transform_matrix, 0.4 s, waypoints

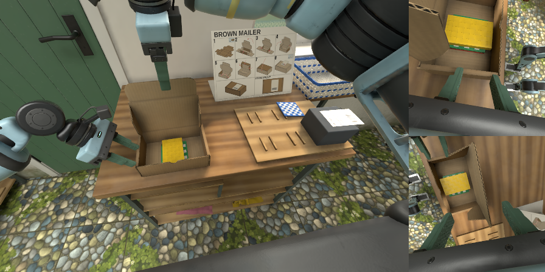R 557 15 293, 19 2 -98, 98 1 19, 83. L 497 150 74, -3 -59 -81, -100 8 -2, 47. Base. Head -10 50. Camera 205 -14 473, 63 -11 -77, -18 -98 0
right matrix: -0.014 0.981 0.192 0.557 1.000 0.009 0.024 0.015 0.022 0.193 -0.981 0.293; gripper: 0.083
left matrix: -0.074 -0.997 -0.029 0.497 -0.804 0.077 -0.590 0.150 0.590 -0.021 -0.807 0.074; gripper: 0.047
base: 0.000 0.000 0.000
head: -0.178 0.881

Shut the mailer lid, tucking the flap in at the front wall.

right matrix: -0.016 0.979 0.201 0.619 1.000 0.012 0.024 0.016 0.021 0.201 -0.979 0.287
left matrix: -0.059 -0.997 -0.047 0.496 -0.814 0.075 -0.577 0.150 0.578 0.005 -0.816 0.063; gripper: 0.048
head: -0.177 0.878
